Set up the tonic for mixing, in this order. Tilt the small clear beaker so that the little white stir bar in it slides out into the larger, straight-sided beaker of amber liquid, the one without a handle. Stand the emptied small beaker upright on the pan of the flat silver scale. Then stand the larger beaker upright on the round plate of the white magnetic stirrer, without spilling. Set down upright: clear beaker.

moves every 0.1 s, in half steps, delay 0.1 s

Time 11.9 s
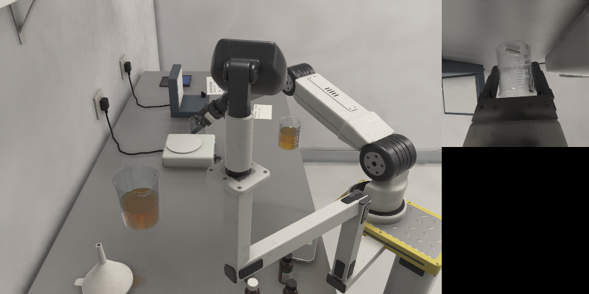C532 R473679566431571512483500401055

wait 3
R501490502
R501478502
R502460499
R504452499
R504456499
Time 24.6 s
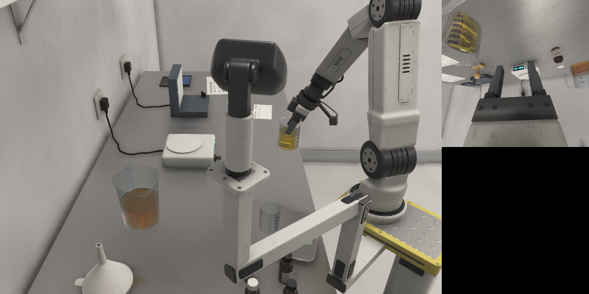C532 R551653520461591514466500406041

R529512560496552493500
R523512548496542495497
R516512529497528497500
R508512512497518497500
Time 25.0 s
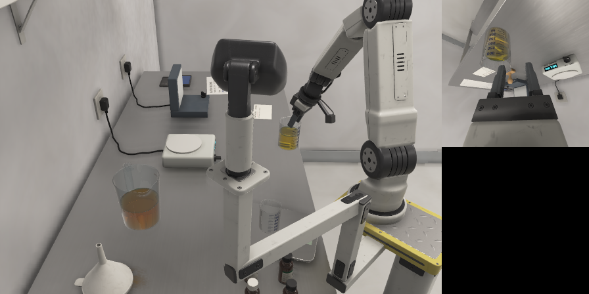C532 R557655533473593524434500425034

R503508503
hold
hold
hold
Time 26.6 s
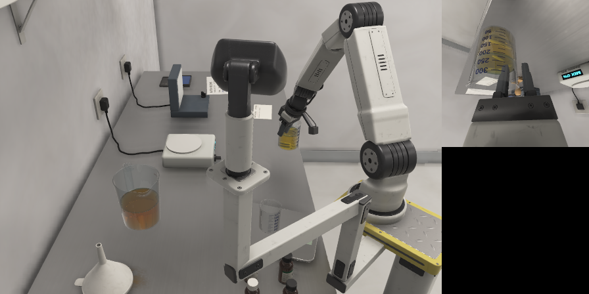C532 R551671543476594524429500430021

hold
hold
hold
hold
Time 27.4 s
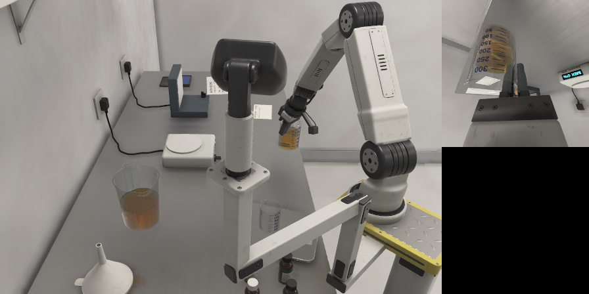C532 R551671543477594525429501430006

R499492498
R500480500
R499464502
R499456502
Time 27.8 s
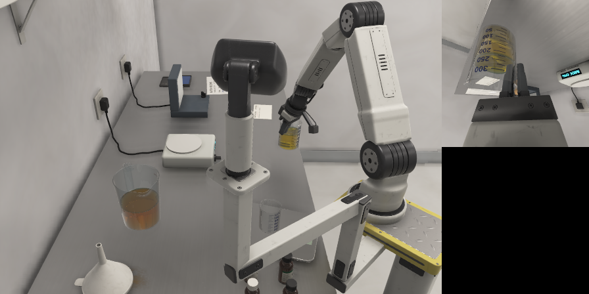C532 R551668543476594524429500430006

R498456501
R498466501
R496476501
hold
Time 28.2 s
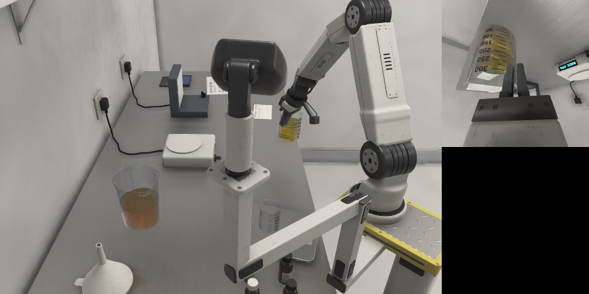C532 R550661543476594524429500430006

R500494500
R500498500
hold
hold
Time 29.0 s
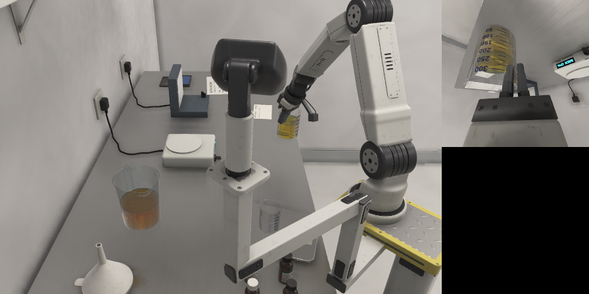C532 R548659542476594524430500429006

R434474487500488500500
R419474485500486500500
R410476483500488500500
R406482482500490500500
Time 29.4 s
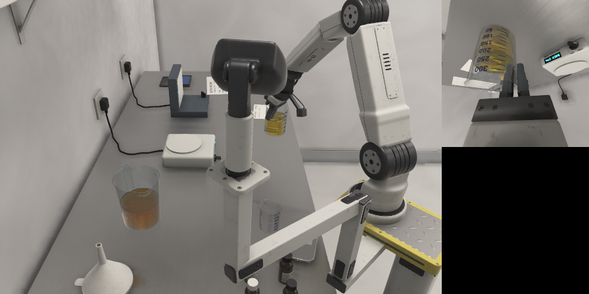C532 R535654540474594522435500424006

R404484483500490500500
R404486483502492499500
R404488483502494499500
R404490483500494500500
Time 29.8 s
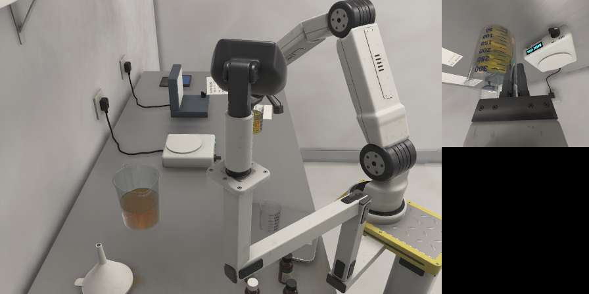C532 R515650536473594520441500419006

R404492483
R403496481
R404498483
R404498483
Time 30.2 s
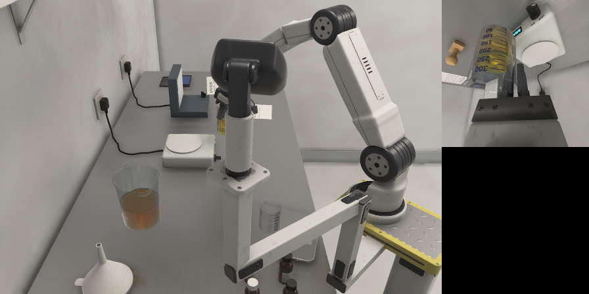C532 R494649532472594519443500418006

R404502483501502502500
R406506482
R413512485502504499500
R422516486
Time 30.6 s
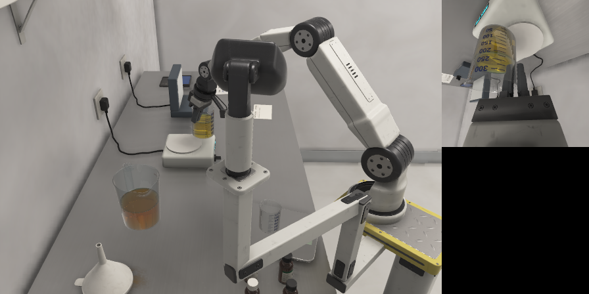C532 R474650528472594520442500418006

R439520490
R459524493500498500500
R480522495
R493516498
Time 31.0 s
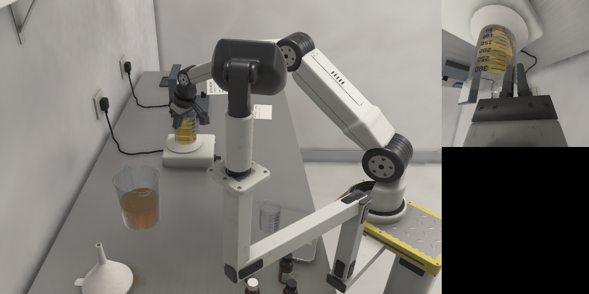C532 R460655526473594520441500419006

hold
hold
hold
hold
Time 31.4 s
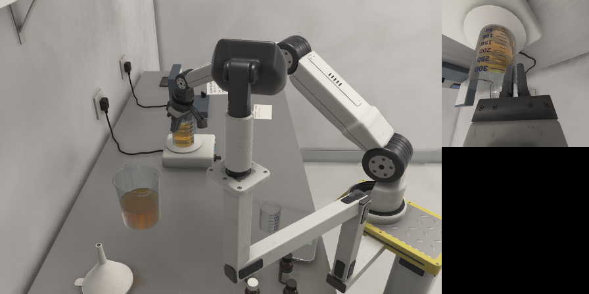C532 R460657526473594520442501419006

hold
R501502502500500500525
hold
hold
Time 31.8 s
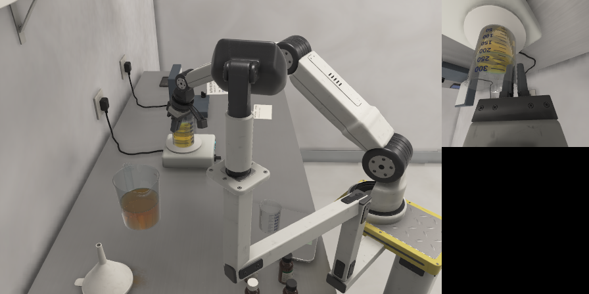C532 R460657526473594520442500419007

hold
R499498498
R503488497
R507470494
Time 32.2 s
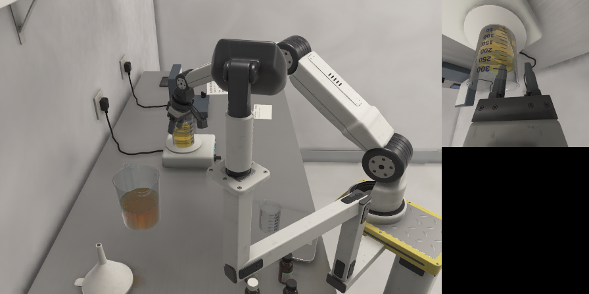C532 R460657526473594520442500419031

R512440491
R519418486500500500520
R533410476
R549414466498500501524
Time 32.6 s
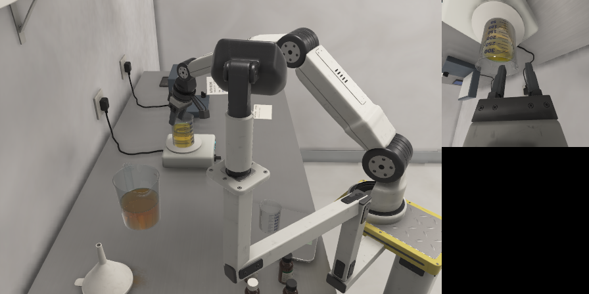C532 R463643523472594520442501419051

R561432456
R562456454500500500500
R548476464
R531488477
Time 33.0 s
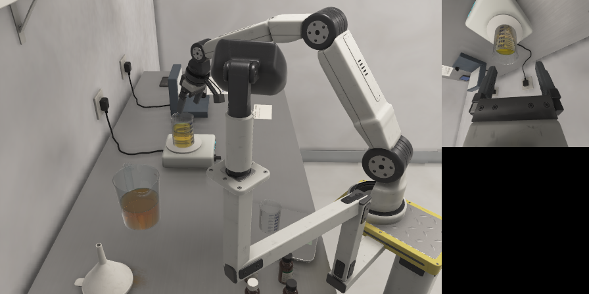C532 R474631516472594520442500419068

R514496490
hold
hold
hold
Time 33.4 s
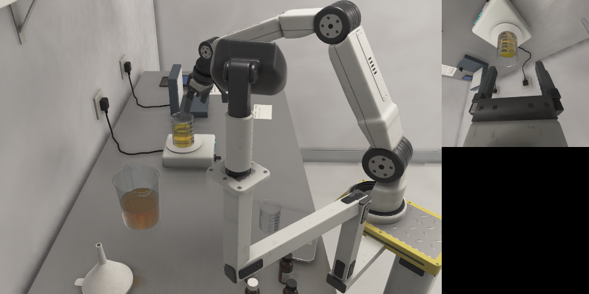C532 R478629513472594520442500419068

R500500500
hold
hold
hold
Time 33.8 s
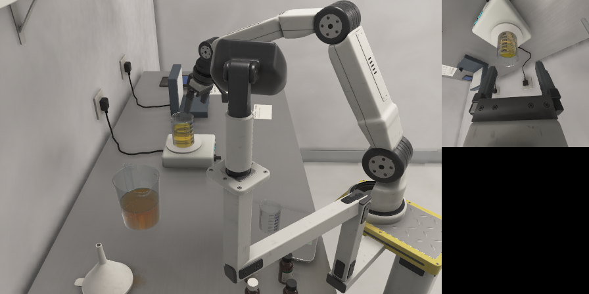C532 R478629513472594520442500419068

hold
hold
hold
hold
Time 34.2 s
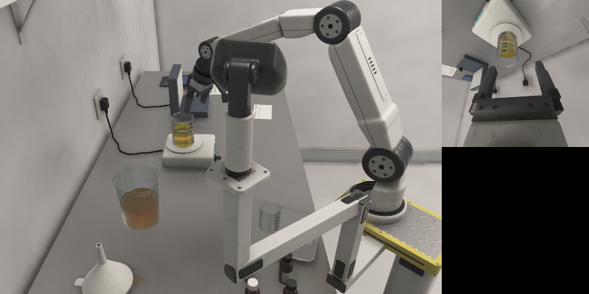C532 R478629513472594520442500419068

hold
hold
hold
hold
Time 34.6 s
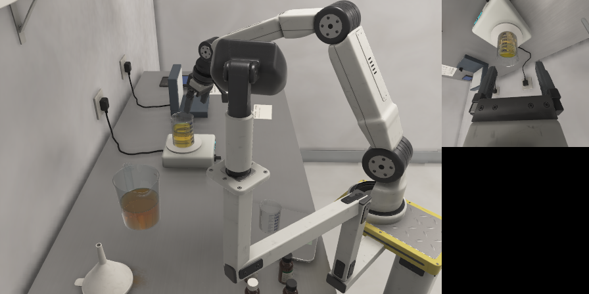C532 R478629513472594520442500419068

done
